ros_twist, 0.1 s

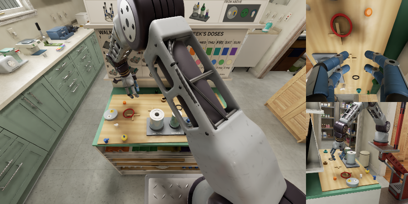R 754 310 152, 0 -25 -97, 100 4 -1, 36, tips 19 -26 146, 18 26 147, -18 26 146, -18 -26 146. Base. Head 0 47. Camera 206 190 657, 68 0 -73, 0 -100 0

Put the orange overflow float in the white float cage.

twist: {linear: {x: 0.078, y: 0.200, z: -0.120}, angular: {x: 0.09, y: -0.07, z: -0.15}}
gripper: {position: 0.037}
thumb: {thumb_x: 0.000, thumb_y: 0.000, thumb_z: 0.000}
index: {index_x: 0.000, index_y: 0.000, index_z: 0.000}
middle: {middle_x: 0.000, middle_y: 0.000, middle_z: 0.000}
ring: {ring_x: 0.000, ring_y: 0.000, ring_z: 0.000}
cmd_vel: {linear: {x: 0.000, y: 0.000}, angular: {z: 0.00}}
head: {pan: 0.00, tilt: 0.00}
